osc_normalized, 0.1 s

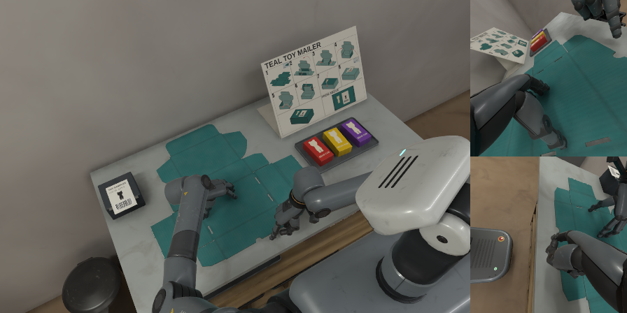R 370 -89 47, -27 -29 -92, 47 79 -39, 0, tips 34 82 88, 31 126 113, 6 40 64, -13 37 59. L 591 69 17, 3 -3 -100, -20 98 -3, 96, tips 17 11 121, 29 -106 123, 6 -107 125, -18 -107 121. Base. Camera -7 252 1074, 56 -24 -79, -48 -88 -7

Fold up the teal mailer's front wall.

[0.000, -0.001, -0.032, 0.000, 0.000, 0.000, 1.00, 0.000, 0.000, 0.000, 0.000, 0.000, 0.000, 0.000, 0.000, 0.000, 0.000, 0.000, 0.000, 0.000, 0.000, 0.000, 0.000, 0.000, 0.000, -0.80, 0.000, 0.000, 0.000, 0.000, 0.000, 0.000, 0.000, 0.000, 0.000, 0.000, 0.000, 0.000, 0.000, 0.000, 0.000]
